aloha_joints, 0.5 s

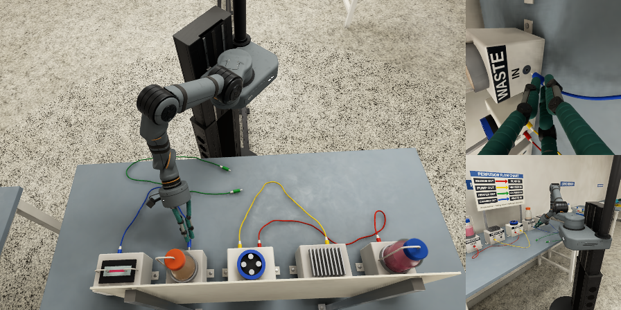R joints 62 28 55 121 -48 -51 -110, 320 -559 57, 61 -38 -69, -79 -25 -56, 10. Torso joints 935. Base. Camera 668 -635 1122, -37 35 -86, 74 67 -5
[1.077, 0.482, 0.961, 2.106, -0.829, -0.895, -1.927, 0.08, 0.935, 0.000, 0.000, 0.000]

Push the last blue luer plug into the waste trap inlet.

[1.076, 0.479, 0.963, 2.098, -0.831, -0.894, -1.923, 0.00, 0.935, 0.000, 0.000, 0.000]
